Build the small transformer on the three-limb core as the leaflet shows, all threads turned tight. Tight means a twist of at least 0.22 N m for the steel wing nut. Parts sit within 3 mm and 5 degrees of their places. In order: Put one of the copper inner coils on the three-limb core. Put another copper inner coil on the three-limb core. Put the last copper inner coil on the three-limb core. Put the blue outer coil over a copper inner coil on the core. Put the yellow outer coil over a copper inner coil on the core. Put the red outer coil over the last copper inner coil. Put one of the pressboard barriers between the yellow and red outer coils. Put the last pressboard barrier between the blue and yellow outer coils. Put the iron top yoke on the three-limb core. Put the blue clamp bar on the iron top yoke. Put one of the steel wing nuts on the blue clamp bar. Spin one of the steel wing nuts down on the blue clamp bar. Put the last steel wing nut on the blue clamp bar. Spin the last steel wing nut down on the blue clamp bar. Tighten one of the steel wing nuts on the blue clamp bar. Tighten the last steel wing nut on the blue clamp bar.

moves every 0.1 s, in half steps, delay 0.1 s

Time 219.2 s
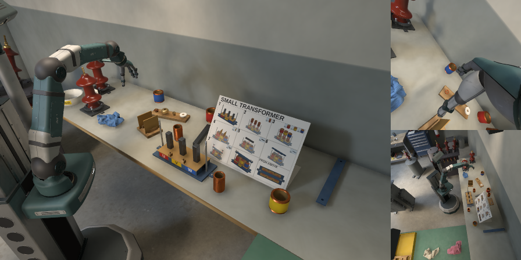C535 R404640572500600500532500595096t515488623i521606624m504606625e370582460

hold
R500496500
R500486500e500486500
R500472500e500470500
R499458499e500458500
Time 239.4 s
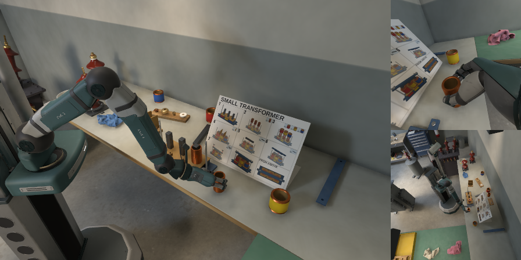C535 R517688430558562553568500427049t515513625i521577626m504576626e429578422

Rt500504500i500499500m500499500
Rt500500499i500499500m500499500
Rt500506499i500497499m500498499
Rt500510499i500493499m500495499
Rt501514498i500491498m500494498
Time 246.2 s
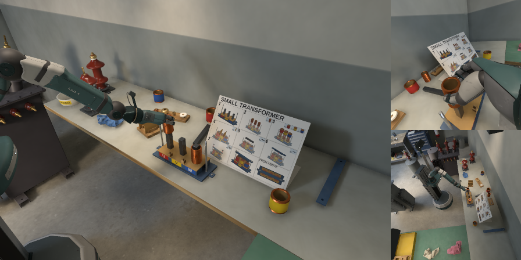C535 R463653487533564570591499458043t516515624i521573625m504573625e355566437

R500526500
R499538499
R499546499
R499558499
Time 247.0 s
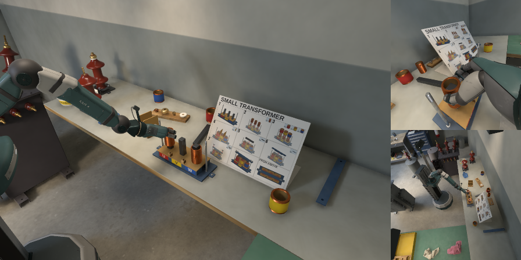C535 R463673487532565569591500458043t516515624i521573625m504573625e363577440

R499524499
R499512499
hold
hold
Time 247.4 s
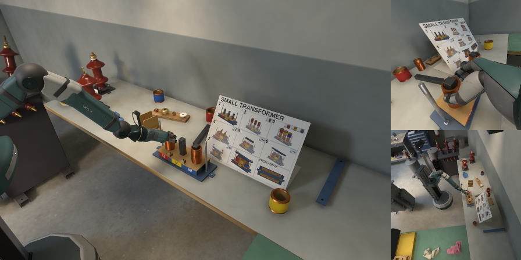C535 R462677487532565569591500458043t516515624i521573625m504572625e364579440

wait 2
R500500500t501507499i500495499m500498499
Rt499500500i500499500m500499500
Rt500498500i500502500m500502500
Rt500496500i500505500m500505500
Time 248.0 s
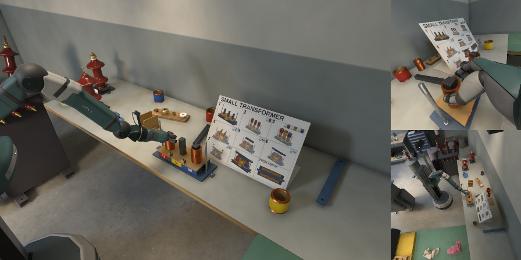C535 R463677487532565569591500458044t516514624i521573625m504573625e365579440

Rt500493500i500512500m500513500
Rt500493500i500510500m500511500
Rt500498500i500506500m500507500
Rt500501500
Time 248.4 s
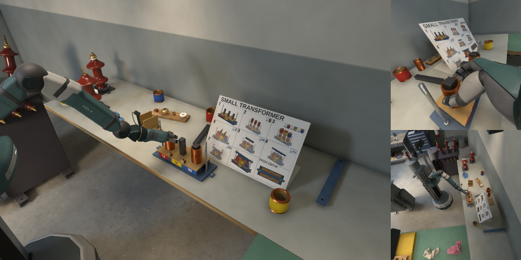C535 R463677487532565569591500458060t515508625i521583626m504583625e364579440

hold
hold
R500480500t500501500
R500458500497498500500
R499440499490494498500
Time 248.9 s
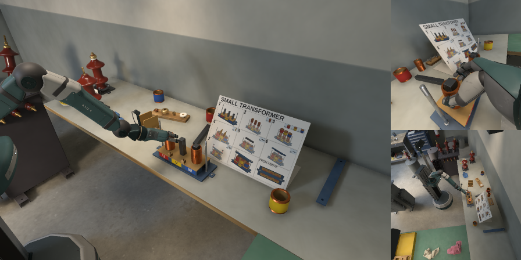C535 R463675487532565569591500458061t515509624i521584626m504585625e364579440

R499438499482488495500
R500452500475484494500
R499470499471480492500t500498500i500502500m500502500
R499480499469480491500
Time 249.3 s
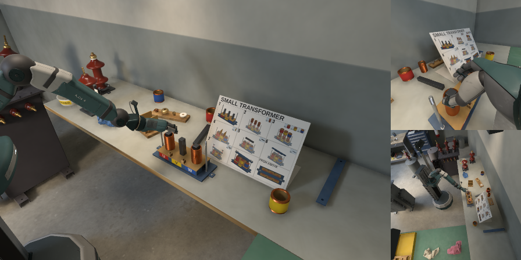C535 R462664486528573562594491467061t515509624i521584626m504585625e359571438

R499484499468478489500
R499484499468478489500
R497484500468478492500
R497484500468478492500
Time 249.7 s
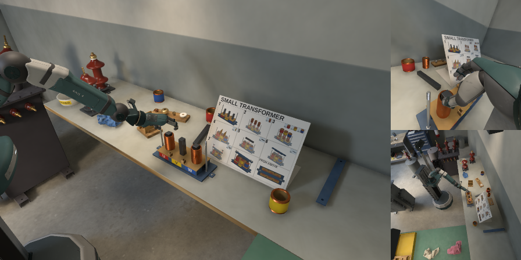C535 R462661485526584548597479486064t515507624i521586626m504586625e357569438

R497484500469478491500
R499484499469478491500
R499484499469478491500
R497486500471478492500
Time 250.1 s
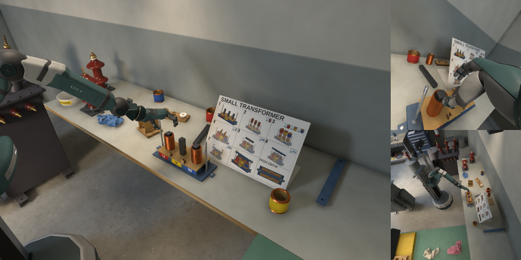C535 R461658484525592530595471510064t515507624i521586626m504586625e355567437

R496488498471478492500
R497490500478482494500
R497492500485488495500
R499496501492494497500
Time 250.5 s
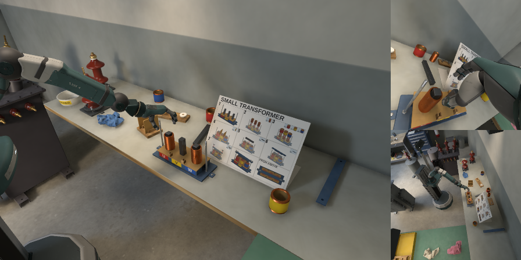C535 R461656484527595517591469526064t515507624i521586626m504586625e354565437

R500498500
hold
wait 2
B501500500
B507500501
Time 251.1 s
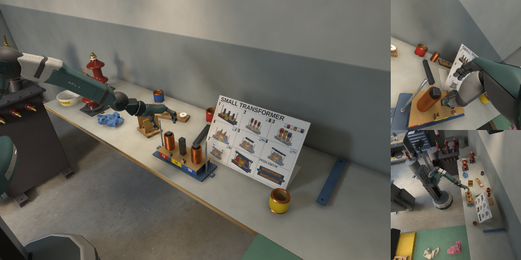C535 R461656484527595516591469528064t515507624i521586626m504586625e354565437

B518500504
B532500510
B544501519
B554502523
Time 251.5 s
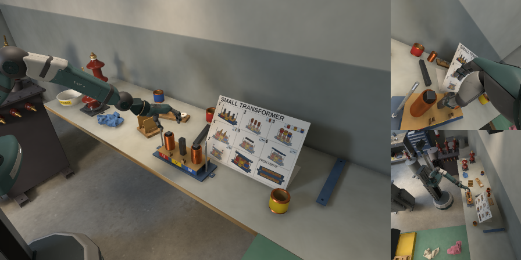C535 R468655484527595516591469527064t515507624i521586626m504586625e360565439

R500502503 B560503524
B565503523
B567503521
B566503518
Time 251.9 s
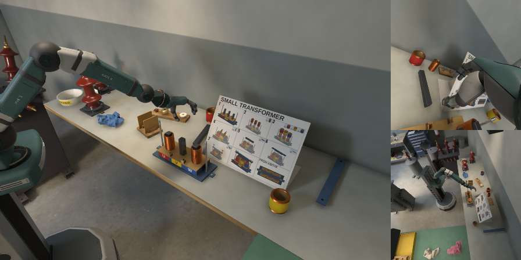C535 R488656506526595518590469532064t515507624i521586626m504586625e387565456

R500498497 B562503516
B554503513
R499498499 B545503510
R497498500500500500500 B533502506
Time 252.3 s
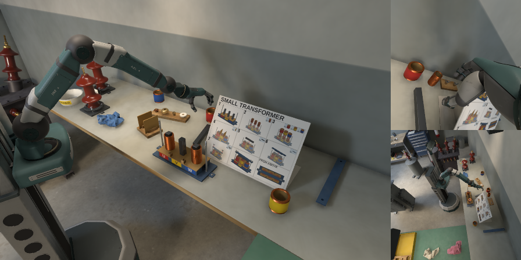C535 R506656525525595519588469536064t515507624i521586626m504586625e405565470

B521502501
R499498499
hold
hold
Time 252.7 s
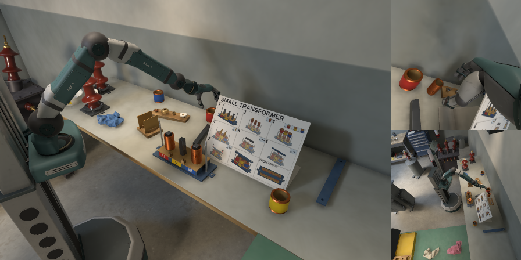C535 R512656530525595519588470537064t515507624i521586626m504586625e410565473

hold
hold
hold
R500502503496496498500 B500500500
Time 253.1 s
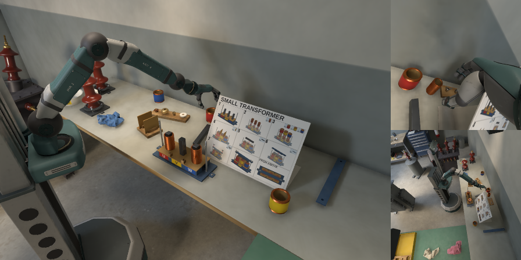C535 R512656530525595519588469537064t515507624i521586626m504586625e410565473

R501508510490490495500
R504512519482484492500
R505514523478478491500
R505518523475476488500
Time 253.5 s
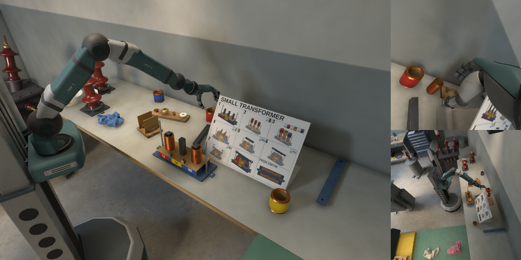C535 R512657532527595514584470544064t515507624i521586626m504586625e411567474

R505520523475474488500
R505518526475474488500
R502518526473474489500
R503518524475474488500
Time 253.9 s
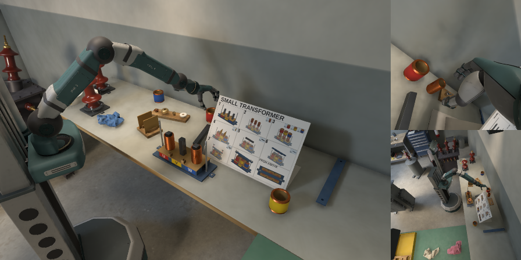C535 R514661536533594502572473564064t515507624i521586626m504586625e413571477

R503520524475474488500
R503520524475474488500
R503520524475474488500
R503520524476474486500
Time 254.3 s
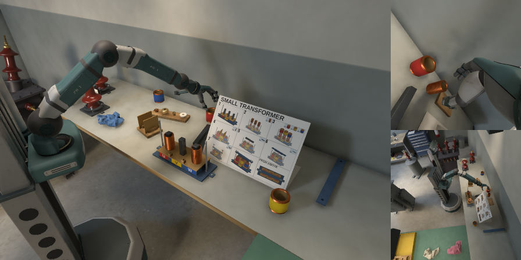C535 R515665541542590491557481580064t515507624i521586626m504586625e415575481

R503520524476474486500
R503520524476474486500
R502520523476476486500
R502514517482480490500
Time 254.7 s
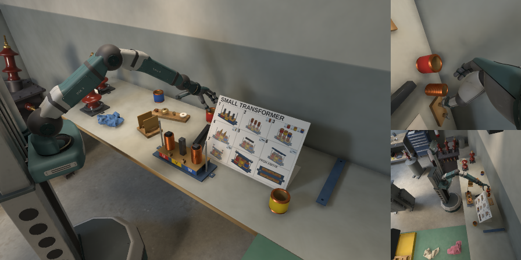C535 R516669545553584484539492592064t515507624i521586626m504586625e416580484

R501510513488486493500
hold
R500502503497498500500
hold
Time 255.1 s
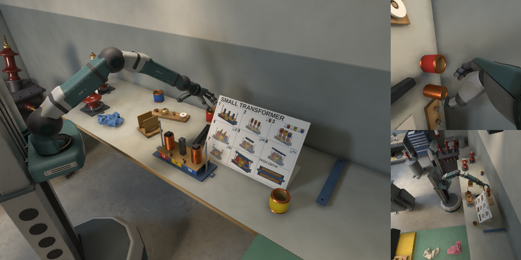C535 R517671548559579482529500596064t515507624i521586626m504586625e417582486

R500500500500500500500
hold
hold
hold
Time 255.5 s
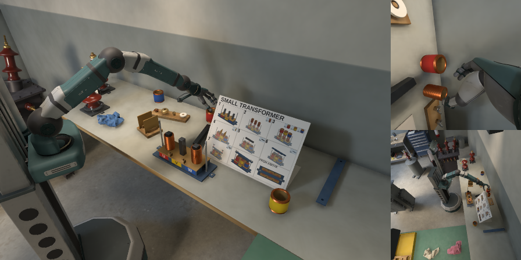C535 R517671548559579482529500596064t515507624i521586626m504586625e417582486

R513508502
R527520502500502500500
R545540501500504500500
R557554499500504500500
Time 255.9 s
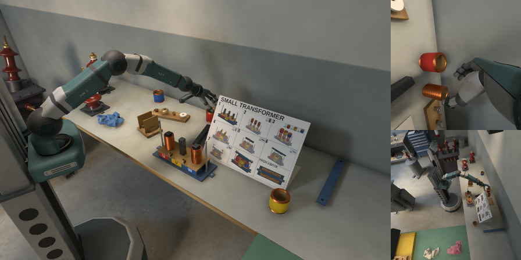C535 R520674548559579482530500595064t515507624i521586626m504586625e419585487

R557560493500506500500
R549560487
R534546490501504499500
R523530492
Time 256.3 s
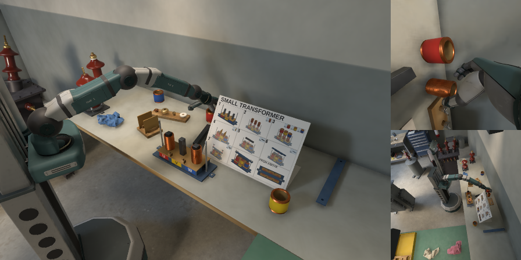C535 R532687546558579479534500594064t515507624i521586626m504586625e427604488

R511514495
hold
hold
R499500501500500500500
Rt500505500i500496500m500495500
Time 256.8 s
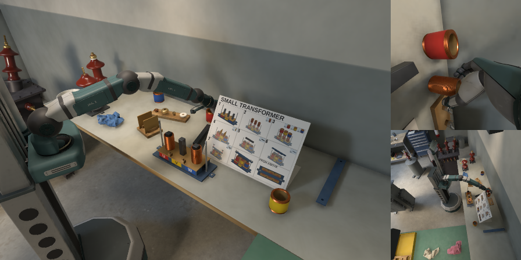C535 R533689546558579479534500594064t515507624i521586626m504586625e428607488

R500500500
Ri500496500m500495500
Rt500504500i500495500m500495500
Rt500504500i500495500m500495500
